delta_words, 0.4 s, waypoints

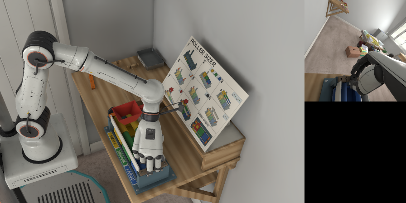R 26 1113 763, -1 100 0, -6 0 -100, 20, tips 21 46 176, 34 86 177, 8 88 177, -15 59 80, -31 59 73. Base. Camera 1232, 1 71 71, 100 -2 0

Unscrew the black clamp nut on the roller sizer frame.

R left 3 near 1 ccw 40 tipright 1 close 15t501507498i500497499m500498499r500501499l501500500
